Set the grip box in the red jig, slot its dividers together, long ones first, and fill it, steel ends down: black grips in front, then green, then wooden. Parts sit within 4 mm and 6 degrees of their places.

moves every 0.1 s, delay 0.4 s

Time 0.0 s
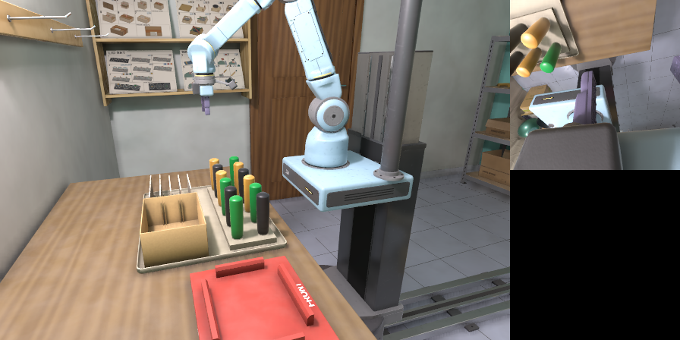C519 R459549525500600500472500596072e526453519

hold
B500500504
B500500515
B500500529
B500500543
B500500554
B500500563
B500500568
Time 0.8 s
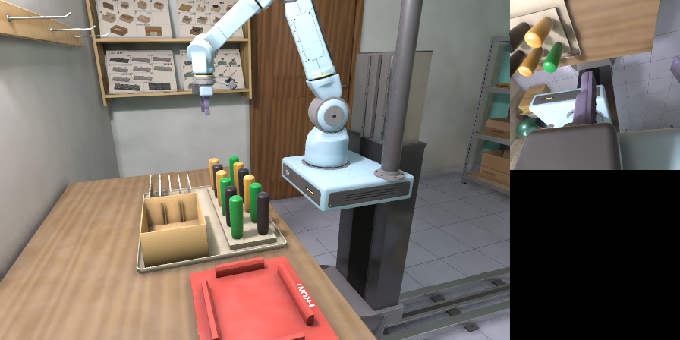C519 R459549521500600500469500595072e526453518

B500500572
B500500571
B500500567
B500500561
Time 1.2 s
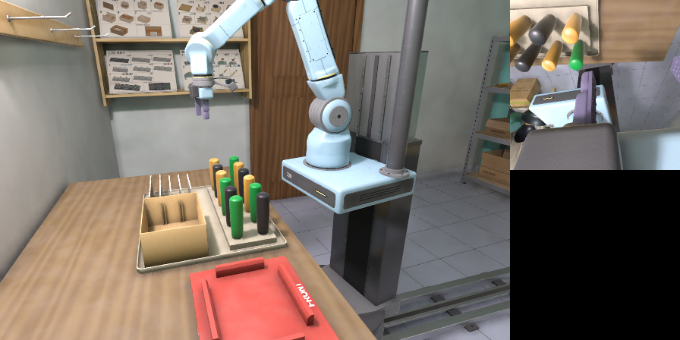C519 R462549498500600500451500587072e528453508

B500500551
B500500540
B500500527
B500500513
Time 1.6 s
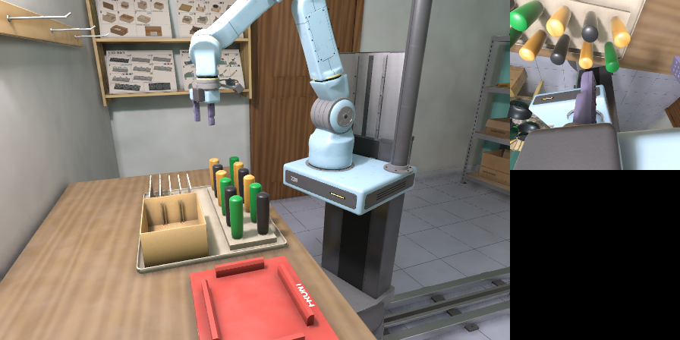C519 R470549476500600500434500575072e533453499

hold
hold
hold
hold
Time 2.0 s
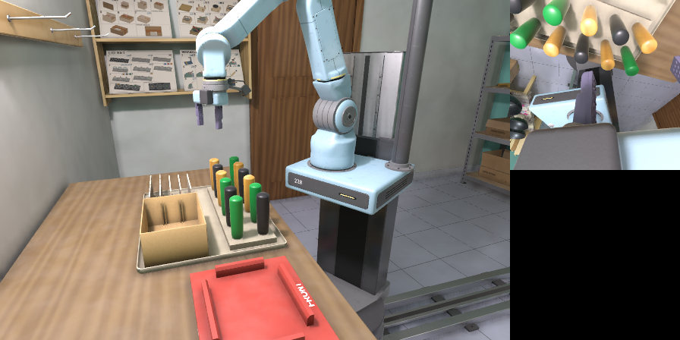C519 R475549467500600500428500569072e535453495

R499495496500497500460
R498491491500493500460
R498495484500488500460
R496504478500484500460
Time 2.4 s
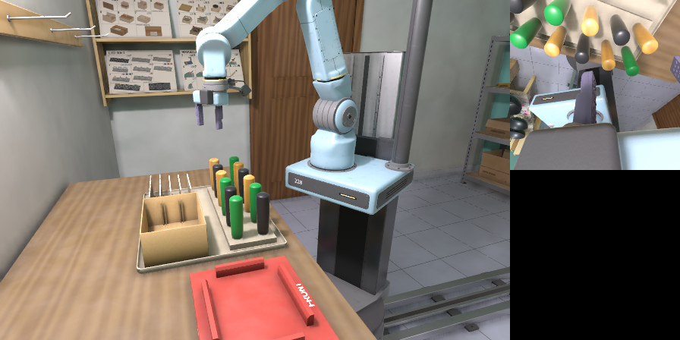C519 R474549467500600500428500569072e535453495

R496511475500482500472
R496514475500482500500
R496515476500481500500
R496516476500481500500
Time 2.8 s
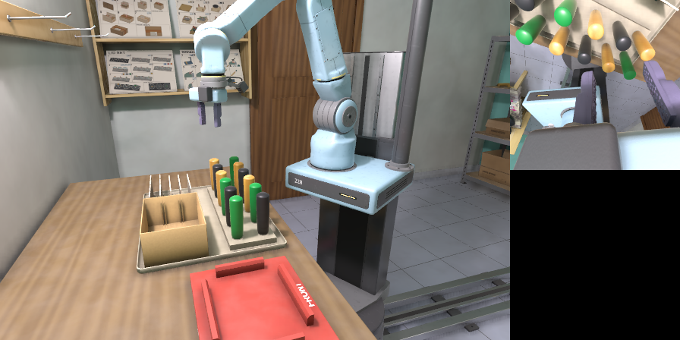C519 R473547460500600500417500556032e534454493

R496518476500482500500
R496519475499482500500
R496520476500482500500
R496521476500482500500
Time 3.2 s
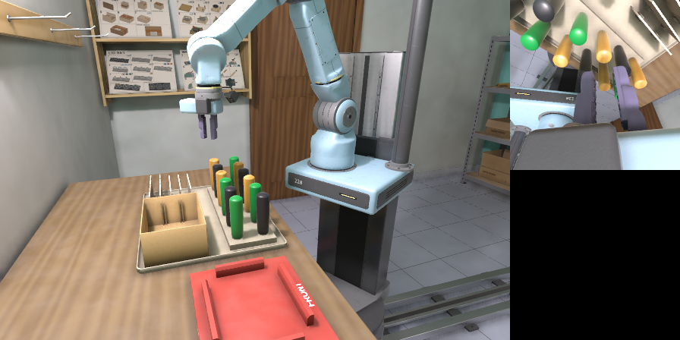C519 R472553451500600500406500533019e529457488

R496523475499482500500
R496526476499482500500
R496530477500483501500
R497534479500484501500
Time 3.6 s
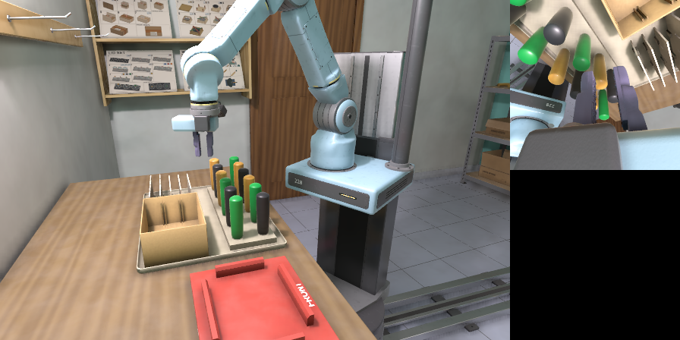C519 R470562438501600501400500502019e520464480

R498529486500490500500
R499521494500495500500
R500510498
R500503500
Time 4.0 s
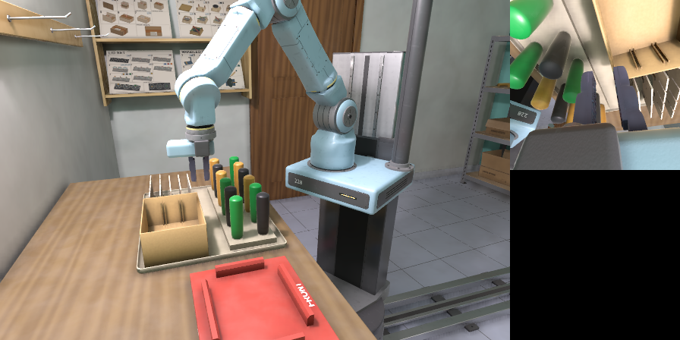C519 R468575428500600500403500476019e512473472

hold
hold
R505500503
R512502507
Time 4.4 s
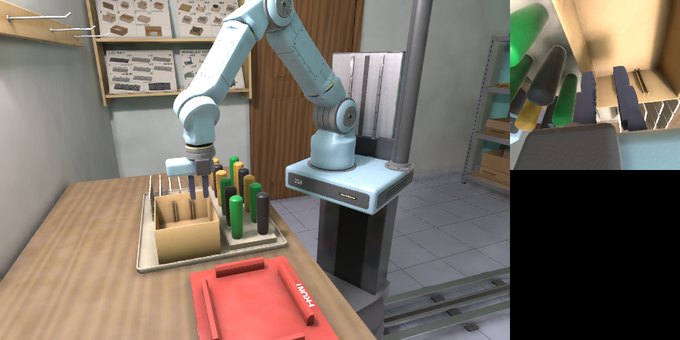C519 R468581426500600500404500471019e509476470

R519506511499499500500
R522511513
R515518509
R506524503
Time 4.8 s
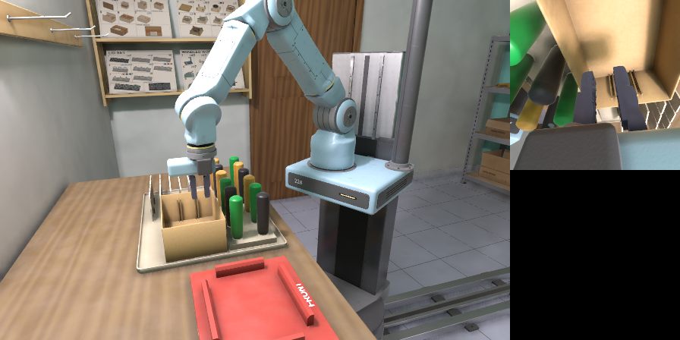C519 R469581428500600500404500472019e509476470

R499521501
R497513500
R498506500
hold
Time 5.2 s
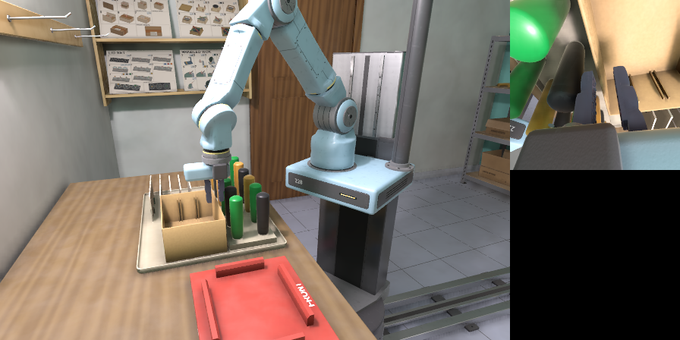C519 R477589432500600499404500471019e510475470

hold
hold
R500500500500500500482
hold
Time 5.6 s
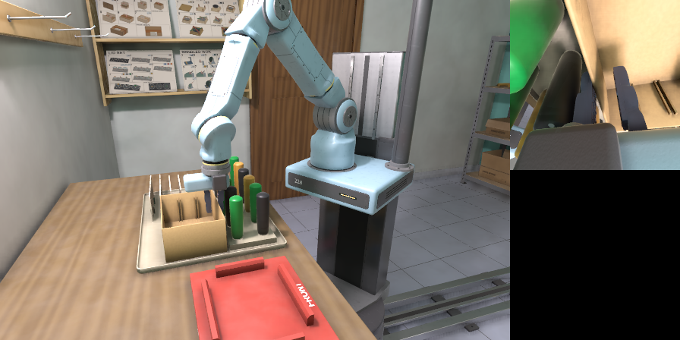C519 R476593432500600499404500471019e508478468

hold
hold
hold
hold
R500499500
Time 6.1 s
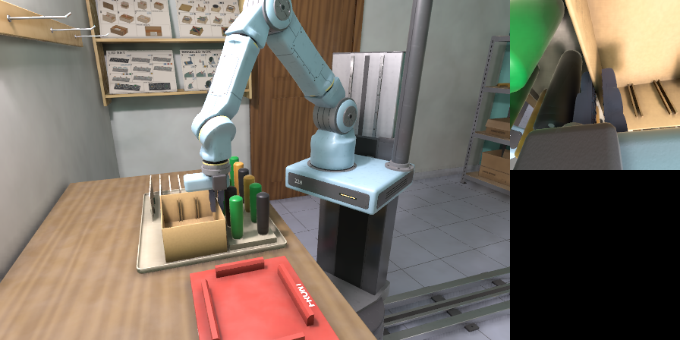C519 R476593432500600499404500471003e508478468

R500492500
R499482500
R499466499
R500454499
R500447499
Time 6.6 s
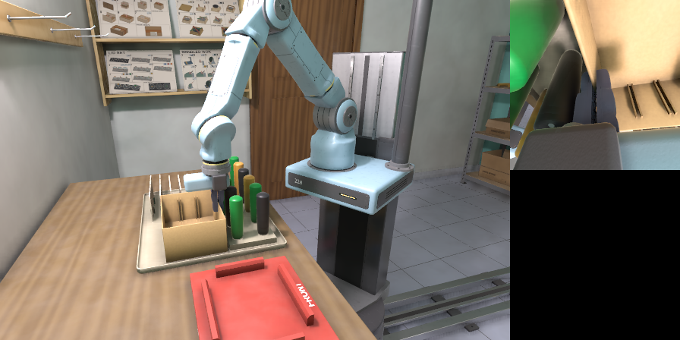C519 R476592432500600500404500471002e508477468

R501447497
R508452488
R517461477
R525477465
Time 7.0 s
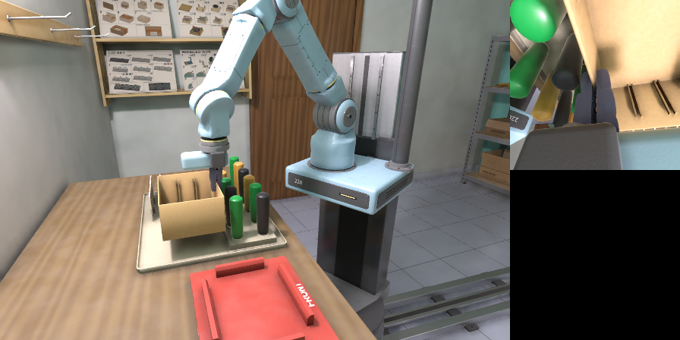C519 R476573432500600499404500471002e516468476

R529492458
R531501456
R532503456
R532504456
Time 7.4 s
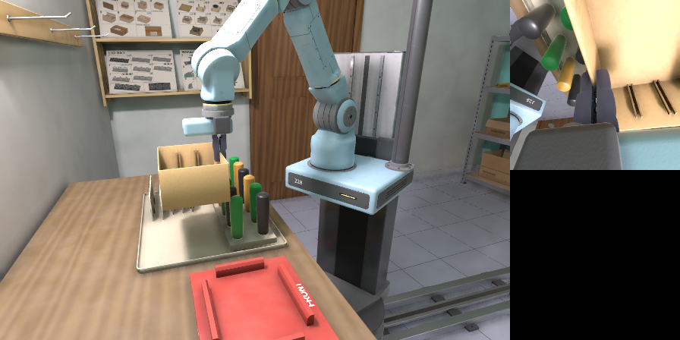C519 R483556422500600499404500471002e525463477

R532506456500501500500
R530514459
R527523462
R520534472
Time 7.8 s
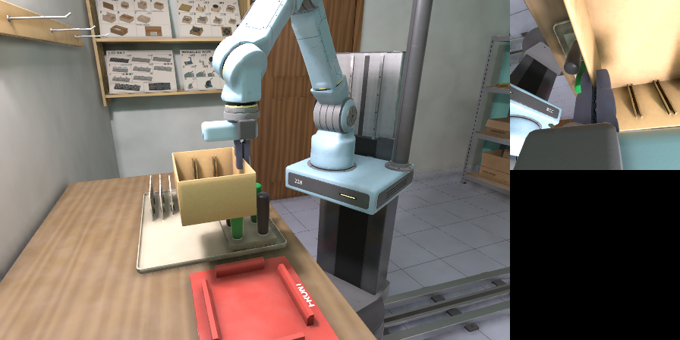C519 R495557406500600500404500471002e528465469

R514541483
R506535492
R502523498
R500510500
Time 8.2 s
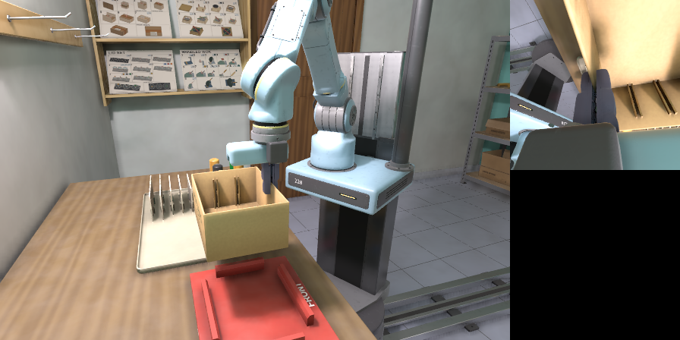C519 R509567388500600500404500472002e531475453

R500503500
hold
hold
R502500492
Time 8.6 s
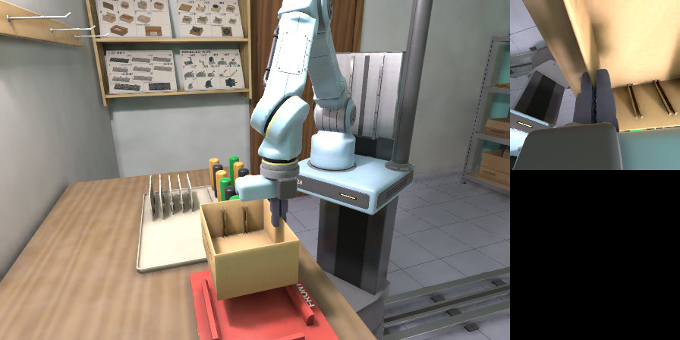C519 R510578385500600500404500472002e530480448

R504501483
R506502474
R507503470
R507507471
R506510477499499501500
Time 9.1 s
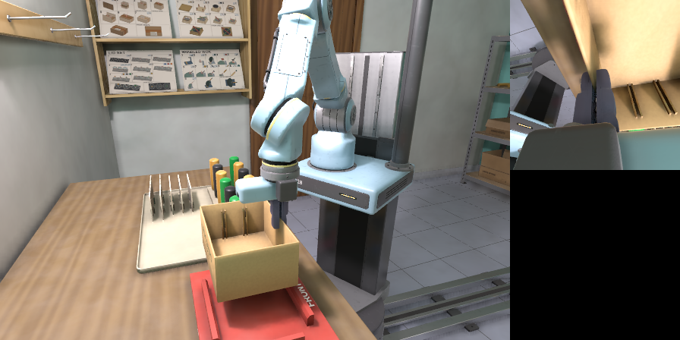C519 R511578383500600500404500472002e530482445

R503513487
R501515496
R500516500
R500515500
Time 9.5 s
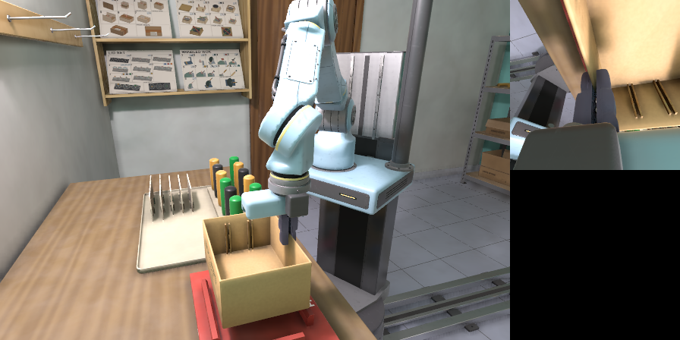C519 R514580372500600500404500472002e531488439

R501515499
R501516497
R502513496
R502510495
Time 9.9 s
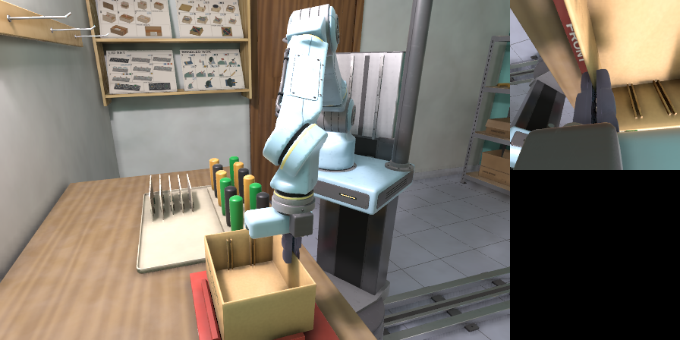C519 R514585369499600499404499471002e531493436

hold
R502509496500500499500
R502508496
R501505498
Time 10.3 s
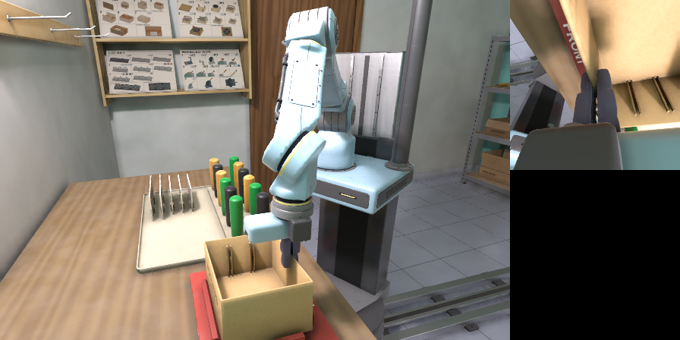C519 R514588370499600499404499472003e531494435

R501502500501499500500
R501500500503500500500
R501500500505500501500
R500500499505500501500
R500501499504500501500
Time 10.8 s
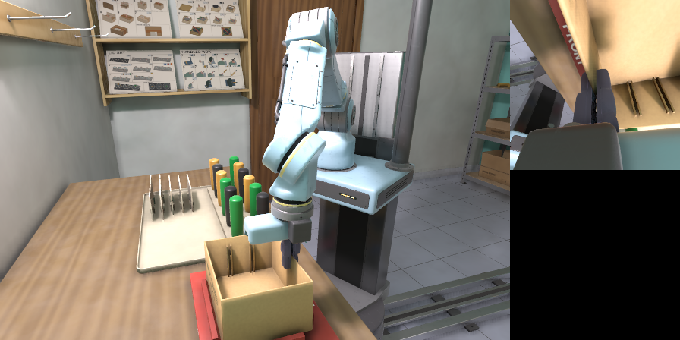C519 R514588370499600499404499471002e531494435

R500504499503500501500
R500505500
hold
hold
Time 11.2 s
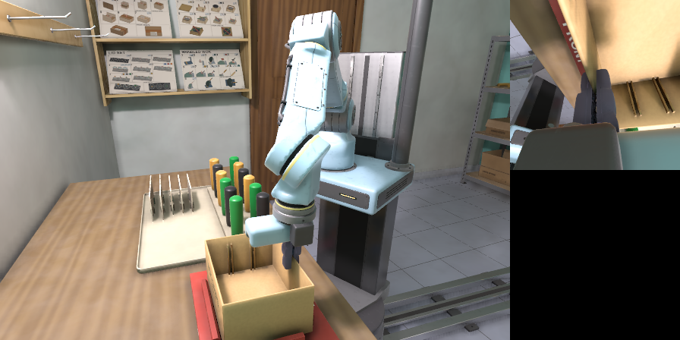C519 R514588369498600506404500472002e532496433

R500500500
hold
hold
R500502500
R500503500
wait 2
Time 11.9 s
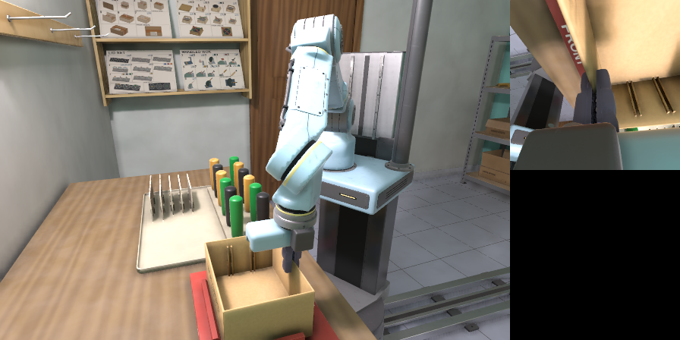C519 R514590369498600507404500472002e533497432

R500500500
hold
hold
hold
R500500500500500500512
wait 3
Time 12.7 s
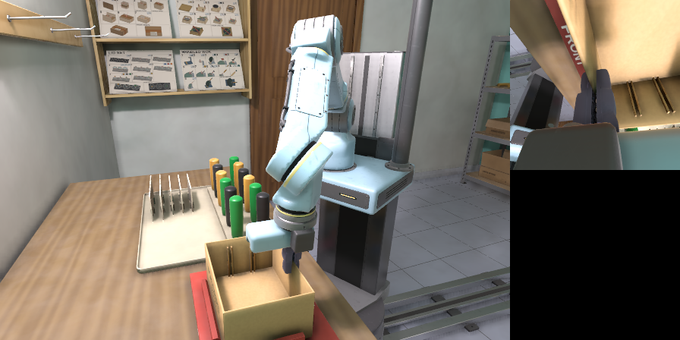C519 R514590369497600508404500472002e533498432

R500497500
R502491500
R502481500
R501469500
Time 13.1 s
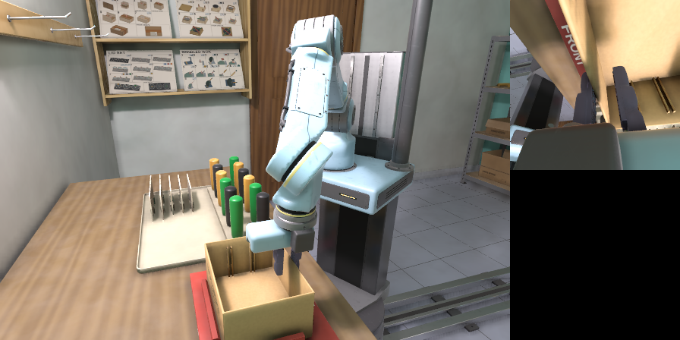C519 R514590369497600508404500472018e533498432

R496464505
R486469515
R476478525
R469486531499500499500
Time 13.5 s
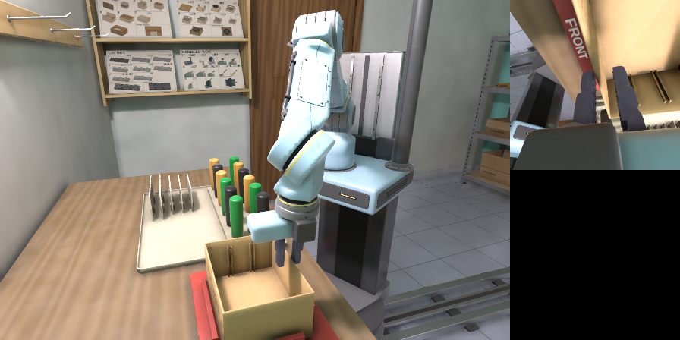C519 R515584369497600508404500472018e534495433

R467491534
R466494536
R465496537499500500500
R464497538
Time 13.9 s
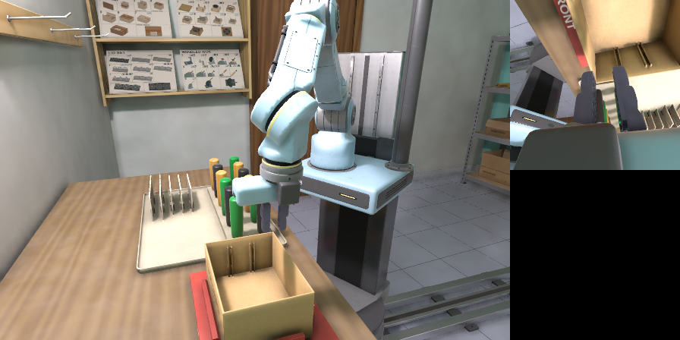C519 R507572377497600507404500472018e532487440

R463498539
R463499538499500499500
R463499539
R462499540499500500500
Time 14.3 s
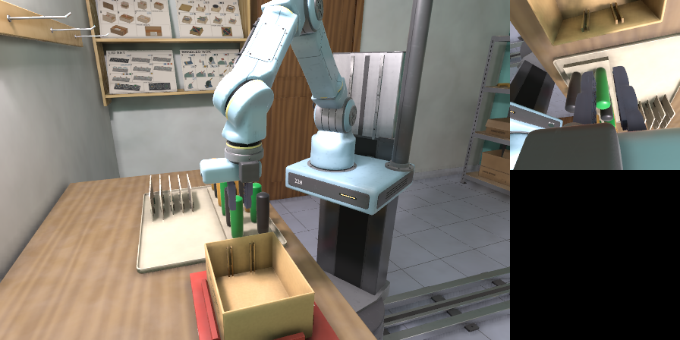C519 R492570393498600505404500472018e525480451

R462499539
R463499538499500500500
R463499539
R462499540
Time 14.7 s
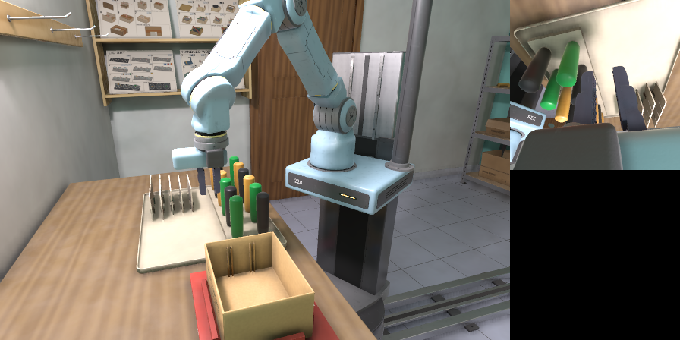C519 R475569410499600504404500471018e517476461

R462500539499500499500
R462501539
R463501539499501500500
R463502539
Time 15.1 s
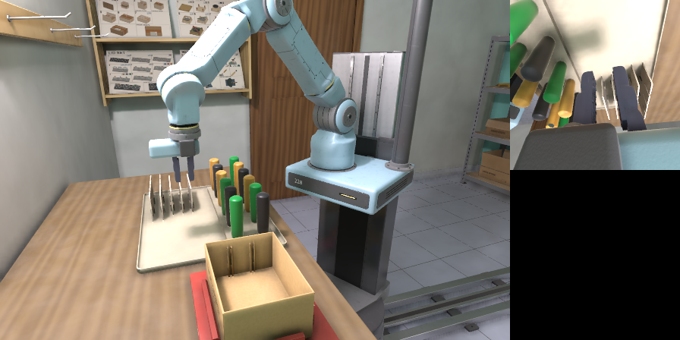C519 R459569426499600503404500471018e509475471

R464505538499500500500
R465510536
R471513532499500500500
R482515521
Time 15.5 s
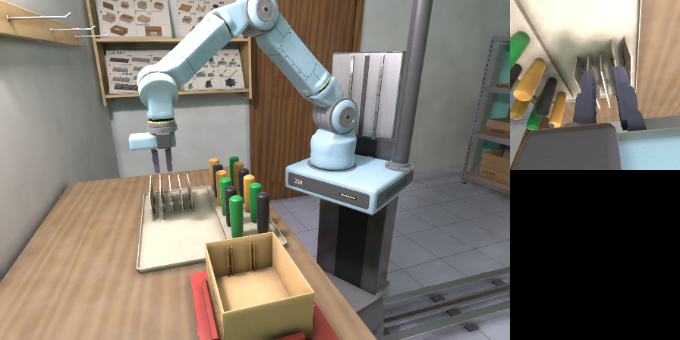C519 R442569443500600501404500472018e500477481

R491513509
R497507502
R499502501
hold
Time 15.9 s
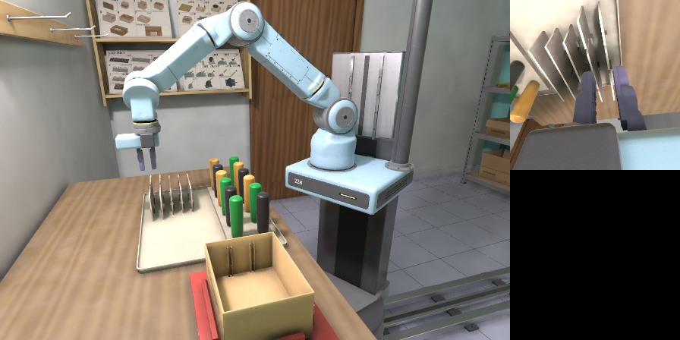C519 R427575459500600500404500472018e490484490

hold
R498504506
R496509514
R494517521
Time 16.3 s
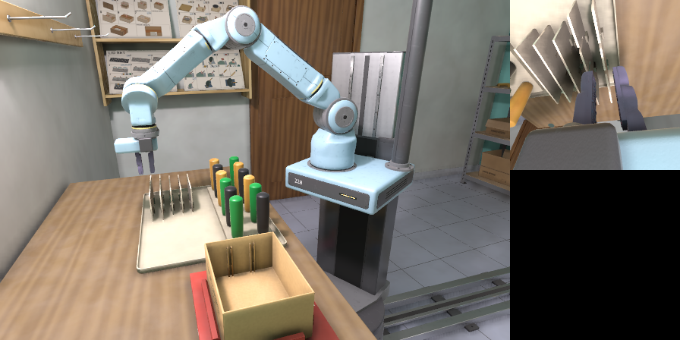C519 R426576459500600500404500472018e489485490

R493524523
R494530516
R497532507
R498526501
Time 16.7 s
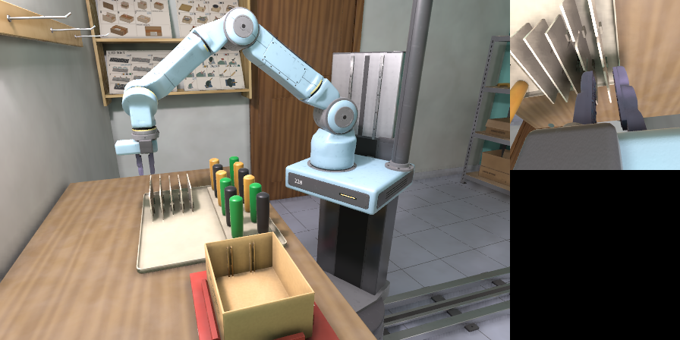C519 R425579463500600500404500472018e488486491

R497517500
R497508499
hold
hold
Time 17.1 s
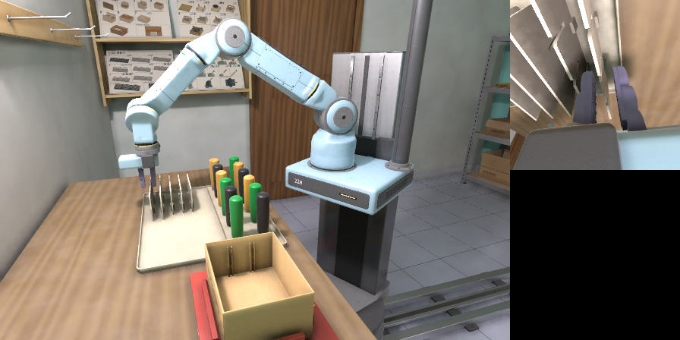C519 R423592469500600500404500472018e483492494

hold
hold
R500500500500500500482
hold
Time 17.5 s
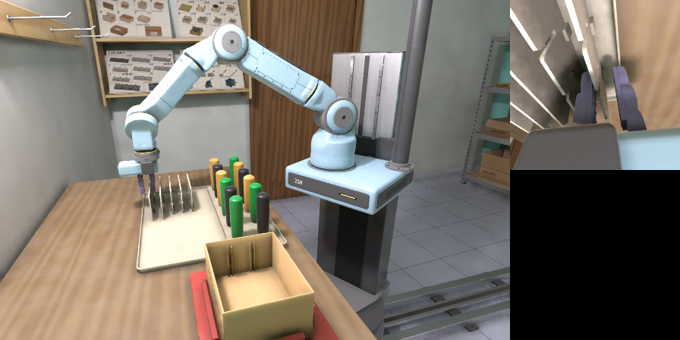C519 R422595468500600500404500472018e481495493

hold
hold
hold
hold
R500495500
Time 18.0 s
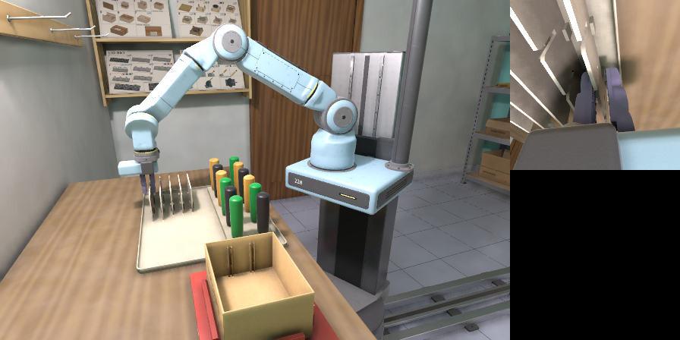C519 R422595468500600500404500472006e481495493

R500488500
R500475500
R500460499
R505454492
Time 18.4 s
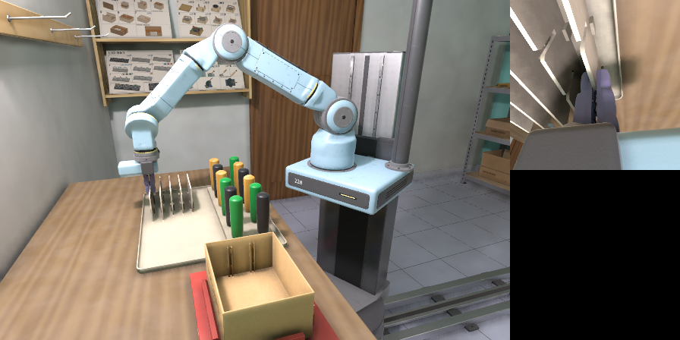C519 R422595468500600500404500472002e481495493

R513458480
R520468467
R525478460
R528487457
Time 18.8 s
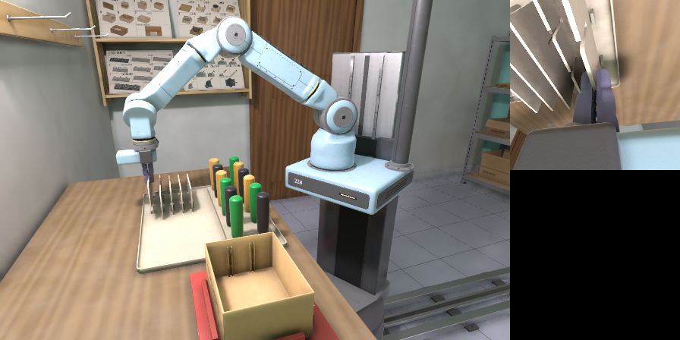C519 R422584468500600500404500472002e484489494

R529492456
R529495454
R529496454
R529496455
